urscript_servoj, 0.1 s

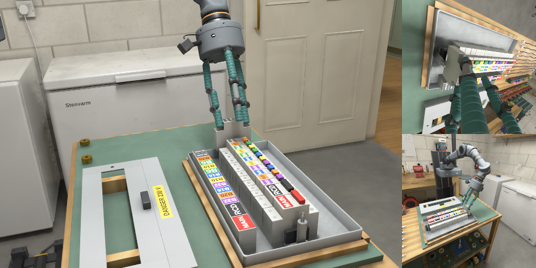R joints 5 -17 62 64 -55 76 -52, 686 -69 132, 0 -51 -86, 86 -44 26, 52. Torso joints 873. Base. Camera 436 -789 428, 22 89 -40, 97 -26 -5
servoj([0.0958, -0.2985, 1.0758, 1.1254, -0.9560, 1.3327, -0.9002])
rq_move(151)
set_torso([0.873])
set_base([0.000, 0.000, 0.0000])

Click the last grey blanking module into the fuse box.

servoj([0.0909, -0.2812, 1.0959, 1.0932, -0.9555, 1.3465, -0.9283])
rq_move(169)
